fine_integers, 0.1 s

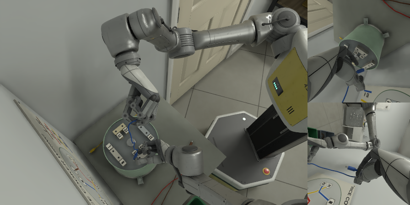R 702 79 1284, 50 70 -50, -81 58 0, 0, tips 19 45 121, 20 56 122, 7 49 67, -11 47 60. L 721 88 983, 96 -11 -24, 26 63 73, 24, tips 15 -23 122, 17 -79 124, 7 -47 80, -11 -44 71. Base. Camera 682 291 1820, -7 -44 -90, -98 21 -2
70151,7881,128424,-9807,19159,5681,0,1886,4518,12121,1990,5557,12176,715,4914,6707,-1079,4717,5962,72121,8772,98258,8617,16367,5215,2367,1514,-2307,12246,1694,-7879,12407,660,-4710,8003,-1107,-4352,7094,0,0,0

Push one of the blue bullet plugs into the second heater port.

70134,7885,128436,-9811,19161,5676,9,2004,6083,11391,2263,4130,11339,724,4922,6682,-1075,4718,5887,72136,8764,98247,8619,16366,5217,2263,1514,-2407,12246,1697,-7773,12401,656,-4714,8074,-1109,-4351,7105,2,2,3
